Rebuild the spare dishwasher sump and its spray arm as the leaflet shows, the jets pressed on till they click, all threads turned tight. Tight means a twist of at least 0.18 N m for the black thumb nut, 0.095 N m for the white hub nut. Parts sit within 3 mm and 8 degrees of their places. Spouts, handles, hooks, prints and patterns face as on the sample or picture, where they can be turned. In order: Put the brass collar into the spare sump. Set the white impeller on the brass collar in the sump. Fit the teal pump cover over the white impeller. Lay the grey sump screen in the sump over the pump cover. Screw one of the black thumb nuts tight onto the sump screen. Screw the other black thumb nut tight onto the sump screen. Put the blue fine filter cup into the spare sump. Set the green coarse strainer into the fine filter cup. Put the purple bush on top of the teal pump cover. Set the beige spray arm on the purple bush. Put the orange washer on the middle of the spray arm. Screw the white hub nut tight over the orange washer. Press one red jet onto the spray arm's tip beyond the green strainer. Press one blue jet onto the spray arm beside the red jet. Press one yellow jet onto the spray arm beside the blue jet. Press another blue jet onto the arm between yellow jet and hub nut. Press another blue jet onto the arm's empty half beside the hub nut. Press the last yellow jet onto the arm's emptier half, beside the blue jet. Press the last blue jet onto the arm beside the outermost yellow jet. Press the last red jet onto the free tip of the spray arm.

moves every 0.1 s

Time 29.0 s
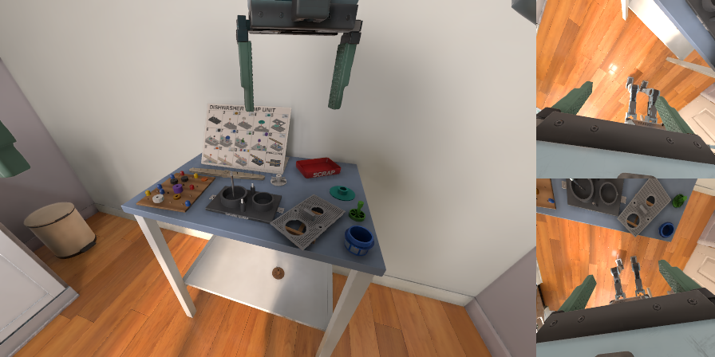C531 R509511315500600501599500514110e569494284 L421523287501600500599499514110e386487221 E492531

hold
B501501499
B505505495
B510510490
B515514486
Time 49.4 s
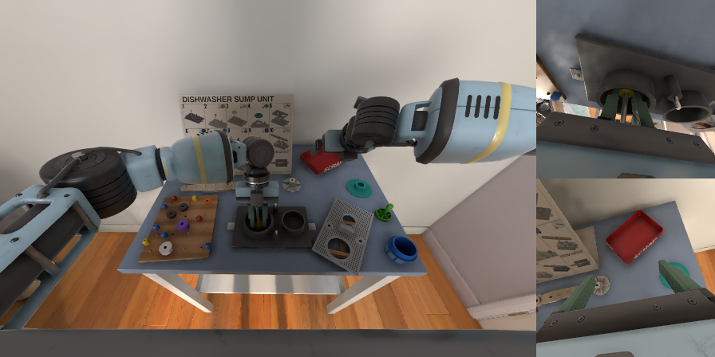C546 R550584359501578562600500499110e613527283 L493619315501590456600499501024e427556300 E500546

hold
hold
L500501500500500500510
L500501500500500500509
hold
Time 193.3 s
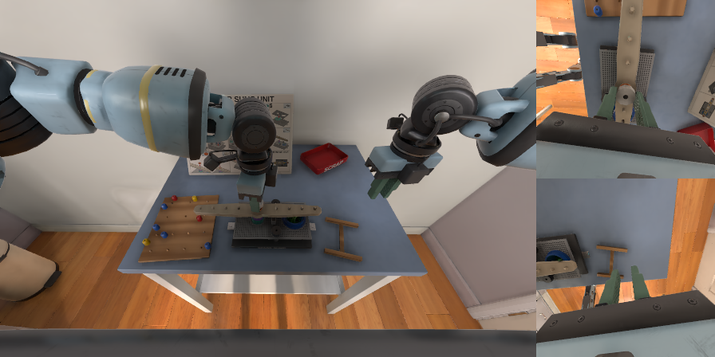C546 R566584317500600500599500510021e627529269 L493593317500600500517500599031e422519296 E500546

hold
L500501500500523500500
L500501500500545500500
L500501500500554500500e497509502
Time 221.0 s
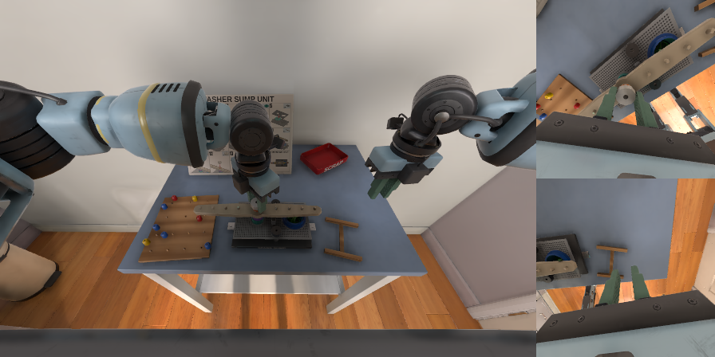C546 R566584317500600500599500510021e627529269 L493595317501600500562499422031e418531299 E500546

L501499500500500500500
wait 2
L501499501500522500500
L501499501500541500500e502503501
L501499500501531500500
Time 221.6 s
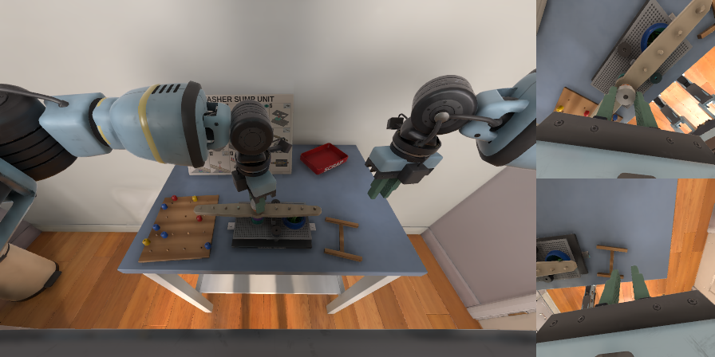C546 R566584317500600500599500510021e627529269 L493595317501600500544499410031e418532299 E500546

hold
L502499500500502500500
hold
hold
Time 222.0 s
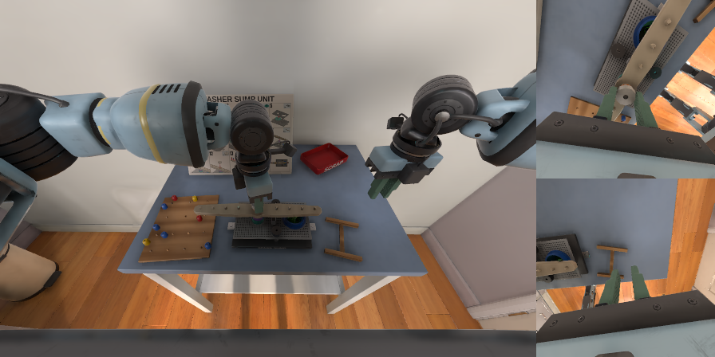C546 R566584317500600500599500510021e627528269 L493594317501600500527499404031e419532299 E500546

L501499500500522500500
L501499500500541500500e499502500
L502499500501531500500
hold
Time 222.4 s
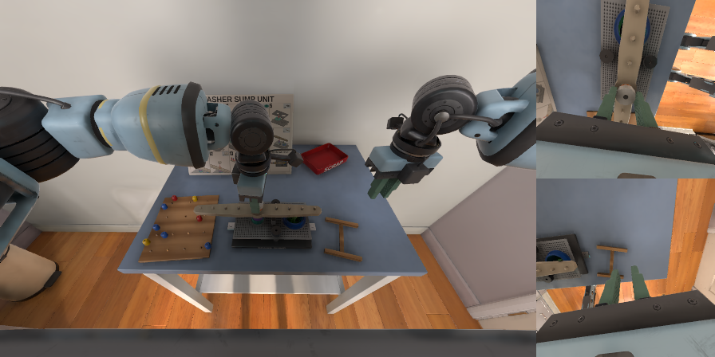C546 R566584317500600500599500510021e627529269 L493595317500600500487500401031e418533299 E500546

L502499500500502500500
hold
hold
L502499500500522500500
L502499500500541500500
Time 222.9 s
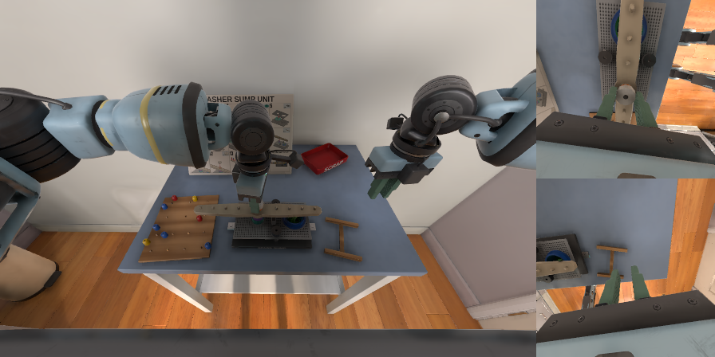C546 R566584317500600500599500510021e627529269 L493595317500600499483499401031e419533299 E500546

L502499500500531499500
hold
L502499500500502500500
hold
